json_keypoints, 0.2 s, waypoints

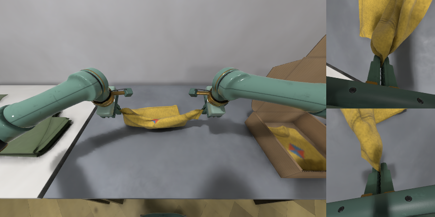R 523 -189 138, 38 -1 -92, 92 1 38, 3. L 520 201 139, 39 0 -92, -92 -1 -39, 4. Base. Head 0 45. Camera 181 0 497, 71 0 -71, 0 -100 0
{"right": {"points": [476.9, -187.7, 249.2, 511.7, -188.8, 133.7, 533.4, -188.5, 142.7]}, "left": {"points": [474.1, 201.9, 249.8, 509.2, 201.3, 134.4, 531.6, 201.5, 143.8]}, "base": [0.0, 0.0, 0.000], "head": [-0.001, 0.786]}

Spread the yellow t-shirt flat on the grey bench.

{"right": {"points": [463.3, -187.6, 236.7, 496.5, -188.6, 121.0, 515.4, -188.4, 128.1]}, "left": {"points": [461.4, 201.8, 237.2, 494.5, 201.2, 121.3, 514.7, 201.5, 129.1]}, "base": [0.2, 0.0, 0.000], "head": [0.000, 0.785]}
